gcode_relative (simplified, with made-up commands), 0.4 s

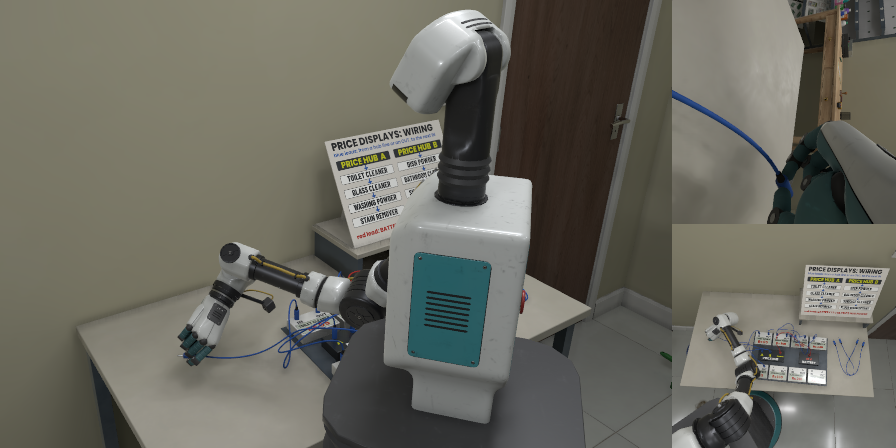R 547 -216 48, 60 22 -77, -35 94 -1, 2, tips 18 34 106, 18 58 107, 7 45 63, -10 41 57, -22 42 51. Base. Camera -63 786 899, 25 -87 -42, -96 -28 2

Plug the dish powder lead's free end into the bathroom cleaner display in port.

G91 G1 X7.4 Y-19.8 Z51.7 A-1.3 B1.9 C-6.0 S0.6
